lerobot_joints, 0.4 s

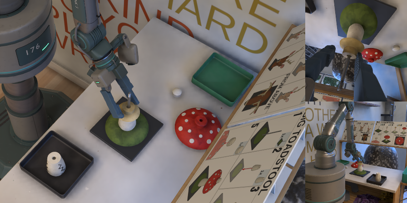R joints -3 39 136 0 -37 0, 554 30 141, 66 3 -75, -5 100 0, 56. Torso joints 318. Camera 997 -574 1317, -29 46 -84, 77 63 8
{"j1.pos": -3.4, "j2.pos": 38.5, "j3.pos": 136.4, "j4.pos": 0.5, "j5.pos": -36.7, "j6.pos": -0.1, "grip.pos": 62, "t1.pos": 318.3}

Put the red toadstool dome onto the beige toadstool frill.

{"j1.pos": -4.5, "j2.pos": 24.2, "j3.pos": 144.4, "j4.pos": 0.3, "j5.pos": -29.0, "j6.pos": -0.2, "grip.pos": 66, "t1.pos": 318.5}
